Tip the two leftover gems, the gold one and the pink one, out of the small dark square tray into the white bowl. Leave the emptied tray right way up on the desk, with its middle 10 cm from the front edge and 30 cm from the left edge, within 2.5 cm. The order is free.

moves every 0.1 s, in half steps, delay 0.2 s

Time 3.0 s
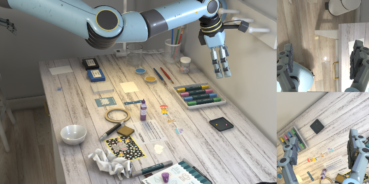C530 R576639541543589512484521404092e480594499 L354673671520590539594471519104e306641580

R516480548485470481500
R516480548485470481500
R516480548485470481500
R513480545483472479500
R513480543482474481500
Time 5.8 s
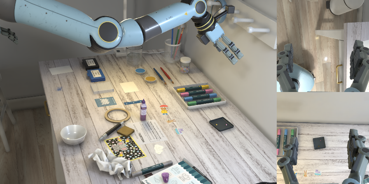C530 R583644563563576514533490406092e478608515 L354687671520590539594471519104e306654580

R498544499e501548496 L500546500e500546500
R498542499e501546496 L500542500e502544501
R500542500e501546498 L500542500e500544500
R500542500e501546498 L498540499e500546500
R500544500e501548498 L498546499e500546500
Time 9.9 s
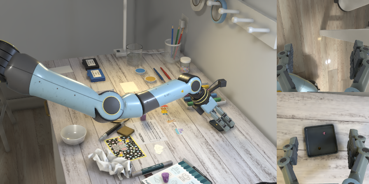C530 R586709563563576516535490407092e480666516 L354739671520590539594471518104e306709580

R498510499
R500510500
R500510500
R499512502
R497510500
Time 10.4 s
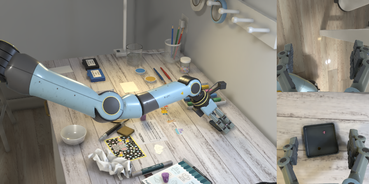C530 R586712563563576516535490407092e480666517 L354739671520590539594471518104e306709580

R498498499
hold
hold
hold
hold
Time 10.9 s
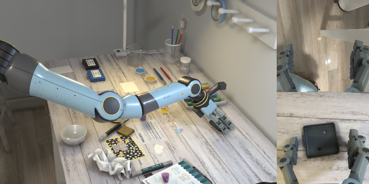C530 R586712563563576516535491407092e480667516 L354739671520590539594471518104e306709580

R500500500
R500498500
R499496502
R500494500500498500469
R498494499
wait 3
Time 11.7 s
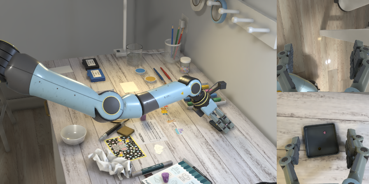C530 R586711563563576516535490407068e480667516 L354739671520590539594471518104e306709580

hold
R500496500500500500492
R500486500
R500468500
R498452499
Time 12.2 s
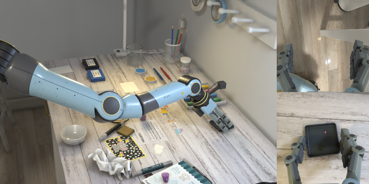C530 R586710563563576516535490407067e480666516 L354739671520590539594471518104e306709580

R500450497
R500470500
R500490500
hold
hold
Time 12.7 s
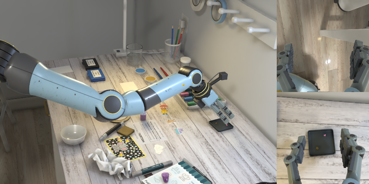C530 R586702563563576516535490407068e481664514 L354739671520590539594471518104e306709580

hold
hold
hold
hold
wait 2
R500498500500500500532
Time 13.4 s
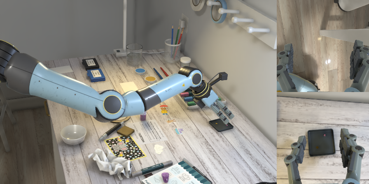C530 R586702563563576516535490407060e481664514 L354739671520590539594471518104e306709580

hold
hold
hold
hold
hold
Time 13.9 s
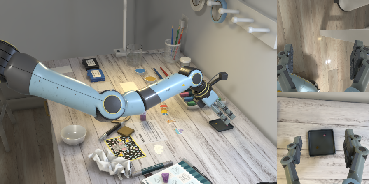C530 R586702563563576516535490407091e481664514 L354739671520590539594471518104e306709580

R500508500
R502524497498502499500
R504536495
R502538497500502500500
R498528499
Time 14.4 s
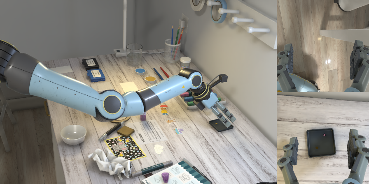C530 R586706563563576515535490407092e481665515 L354739671520590539594471518104e306709580

R498512499
hold
hold
R500502500
R500506500
R500510500
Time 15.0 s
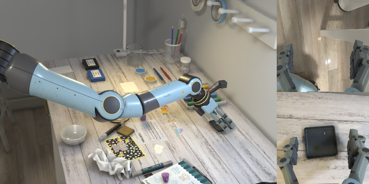C530 R586710562563576515534490407092e480666516 L354739671520590539594471518104e306709580

R500510500
R498510499
R498510499
R500498500
hold
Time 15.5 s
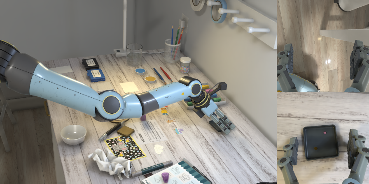C530 R587712562563576515534490406092e480666517 L354739671520590539594471518104e306709580

hold
R498500499
hold
hold
R498496499
R498494499500500500464
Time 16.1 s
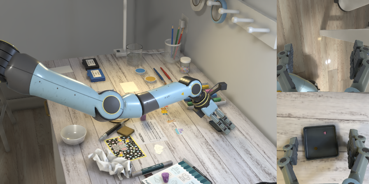C530 R587712563563576515534490407092e480666517 L354739671520590539594471518104e306709580

hold
R500496500
hold
hold
hold
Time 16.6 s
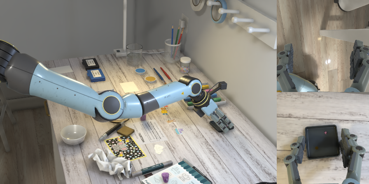C530 R587711563563576515534490407068e480666517 L354739671520590539594471518104e306709580

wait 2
R498490499
R498478499
R492468497
R487462497
R482466494
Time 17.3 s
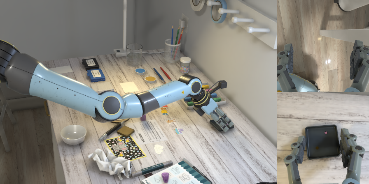C530 R586708562563576515534490407067e480666515 L354739671520590539594471518104e306709580

R482472494
R488484496500500500500
R496492499
hold
hold
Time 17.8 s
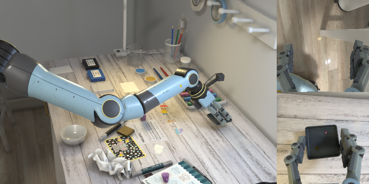C530 R583702561563576515534490407067e480666509 L354739671520590539594471518104e306709580

hold
hold
R498492499e500494497 L500492500e500494500
R498480499e498482499 L500480500e500482500
R501466498e497468500 L500466500e500468500
R500456500e498458503 L500458500e500458500
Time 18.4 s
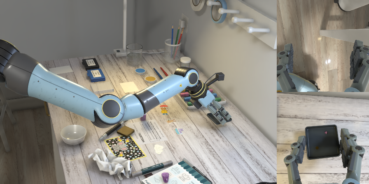C530 R583700561563576515534490407067e480665509 L354737671520590539594471518104e306708580

R500448500e498454503 L500450500e500454500
R498444499500500500500e499452502 L500444500e502454501
R498448499e497454500 L500448500e500454500
R499454502e496454502 L500454500e498454499
R499456502e496454505 L500458500500500500500e498454499
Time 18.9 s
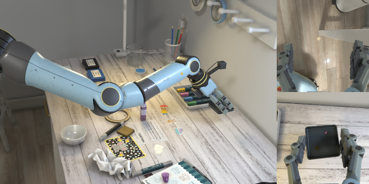C530 R583687561564576515534490407067e480653510 L354725672521590539594470518104e307697581

R500454500e498454503 L500456500e498454499
R501456498e498454503 L498456499e498456499
R500456500e498456503 L498456499e498456499
R500458500e496456502 L500458500e498456499
R498456499e497456500 L500458500e498454499
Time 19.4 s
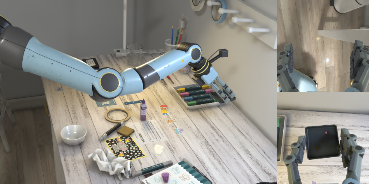C530 R583675561564576515534490407067e479641511 L354713671521590539594470518104e307685581

R498458499e497456500 L498458499e498454499
R498458499e496456502 L498456499e498454499
R500456500e498454503 L500456500e500454500
R500454500e498454503 L500456500e500454500
R500456500e499454502 L500456500e500454500
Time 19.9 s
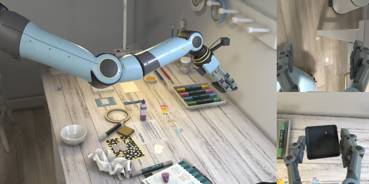C530 R583666561564576515534490407067e479630512 L354703671521590539594470518104e306673580

R498458499e499456502 L498458499e498454499
R498460499e497456500 L498460499e498454499
R498468499e496458502 L498468499e498456496
R500478500e498470503 L500480500e500468497
hold
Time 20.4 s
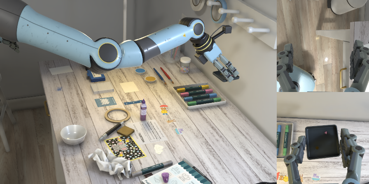C530 R583656561563576515534490407067e478618512 L354693671521590539594470518104e306662580

hold
L498498499
hold
hold
R483500499500510500500
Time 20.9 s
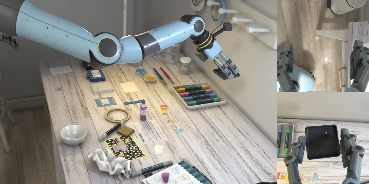C530 R583655561563576515534490407067e478617513 L353692671520590539594471518104e306660580

R464504500500522500500
R444512500500532500500
R432520500500536500500
R417530500499538502500
R407534499500538503500
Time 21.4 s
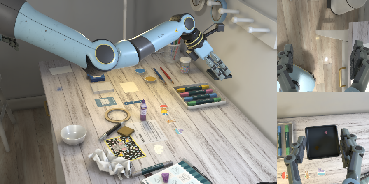C530 R571658562566576501512490401067e474624510 L353692671520590539594471518104e306660580

R398534495499538502500
R393534491500536500500
R392534490500532500500
R393532488499528502500
R393532488499524502500
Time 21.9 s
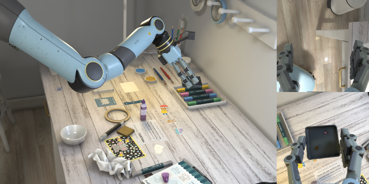C530 R548666560563576484485491402067e464637507 L353692671520590539594471518104e306660580

R391532487499522502500
R390530486499518502500
R391530484499516502500
R393530486499512502500
R393530486499510502500
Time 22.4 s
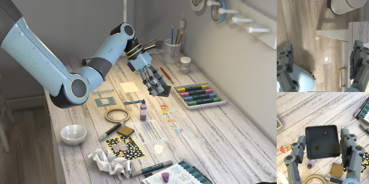C530 R520673557560576473469491405067e451648504 L353692671520590539594471518104e306660580

R393532486499508502500
R392534483
R392534483500504500500
R392530480502504501500
R391528482506506505500
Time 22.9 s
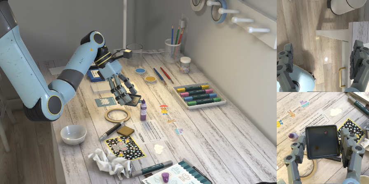C530 R493681553558576470464491407067e429659501 L353692671520590539594471518104e306660580

R391528484511508509500
R393528486517514513500
R395526485521518516500
R405524485525522517500
R420520486526524515500
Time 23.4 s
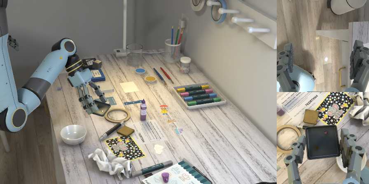C530 R466688550549583474456498410067e404663496 L353692671520590539594471518104e306660580

R439514488525526514500
R456510492525526514500
R468506496521524511500
R477502497518518509500
R488500499512510504500
